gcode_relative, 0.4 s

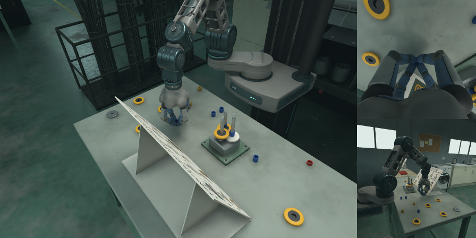R 520 11 897, 1 0 -100, 0 100 0, 12, tips 0 -15 156, 16 0 155, 0 15 155, -15 0 156. Base. Camera 894 598 1503, -41 -64 -65, -80 59 -6

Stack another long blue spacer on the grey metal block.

G91 G1 X-14.5 Y48.5 Z66.0 A0.0 B0.0 C0.0 S0.0
